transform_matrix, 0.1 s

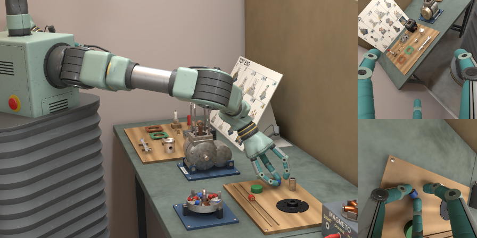R 401 -622 34, 12 -55 -83, -76 -58 28, 25, tips 0 -21 147, 18 10 147, -17 10 146. L 397 212 308, 30 -69 -66, -92 -40 0, 142, tips 0 82 147, 71 -41 147, -71 -41 147. Base. Camera -1007 -1310 669, 77 57 -28, 59 -81 -4
right matrix: 0.637 -0.761 0.119 0.401 -0.595 -0.584 -0.552 -0.622 0.490 0.281 -0.825 0.034; gripper: 0.025; thumb: 0.000 -0.021 0.147; index: 0.018 0.010 0.147; middle: -0.017 0.010 0.146
left matrix: 0.268 -0.916 0.300 0.397 -0.602 -0.402 -0.690 0.212 0.752 0.005 -0.659 0.308; gripper: 0.142; thumb: 0.000 0.082 0.147; index: 0.071 -0.041 0.147; middle: -0.071 -0.041 0.147
base: 0.000 0.000 0.000

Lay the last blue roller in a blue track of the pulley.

right matrix: 0.640 -0.759 0.119 0.402 -0.594 -0.587 -0.550 -0.622 0.487 0.281 -0.827 0.032; index: 0.018 0.011 0.147
left matrix: 0.267 -0.916 0.300 0.397 -0.602 -0.402 -0.690 0.212 0.752 0.004 -0.659 0.308
